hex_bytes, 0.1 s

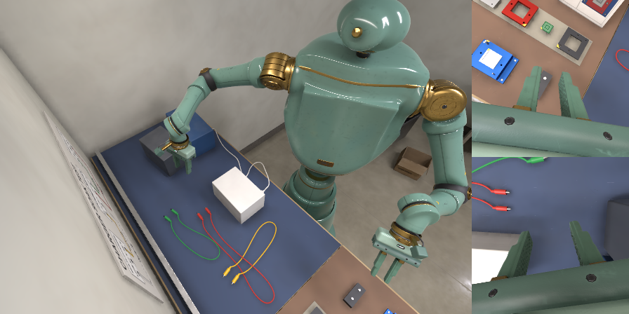R -240 795 602, -8 99 -14, -82 1 57, 50. L 379 763 188, -34 76 -55, -86 -1 51, 24. Base. Camera 1778, -3 77 63, 100 3 0

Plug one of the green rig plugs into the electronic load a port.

7589357E77F87D08508C1800800800800800800C76800800800
